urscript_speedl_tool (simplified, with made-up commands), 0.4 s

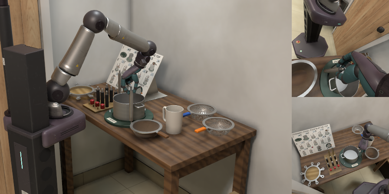R -64 740 1972, 14 99 1, -99 13 4, 13, tips 15 33 124, 24 61 125, 6 61 125, -10 43 56, -22 42 51. Base. Camera 937, 0 36 93, 100 -1 0

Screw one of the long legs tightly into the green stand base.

speedl(in_tool([0.000, -0.001, 0.004, 0.02, -0.05, 0.00]), a=5)
rq_move(255)
set_thumb([0.000, 0.000, 0.000])
set_index([0.000, 0.000, 0.000])
set_middle([0.000, 0.000, 0.000])
set_ring([0.000, 0.000, 0.000])
set_little([0.000, 0.000, 0.000])
set_base([0.000, 0.000, 0.000])
